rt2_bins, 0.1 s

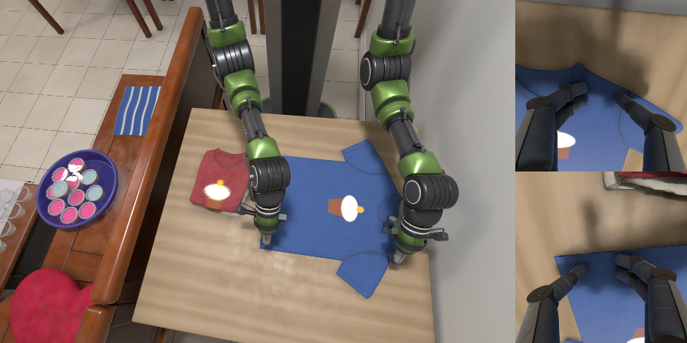R 615 19 778, 0 0 -100, -100 -5 0, 40, tips 0 -28 146, 12 28 146, -12 28 147. L 597 350 778, 0 1 -100, 100 3 0, 40, tips 0 29 145, 12 -28 147, -12 -28 147. Camera 755 80 1559, -35 -15 -92, -20 98 -9

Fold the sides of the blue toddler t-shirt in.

0 128 128 129 128 128 128 197 128 132 127 128 125 127 128 125 127 128 128 128 128 128 128 200 128 124 127 128 131 127 128 131 127
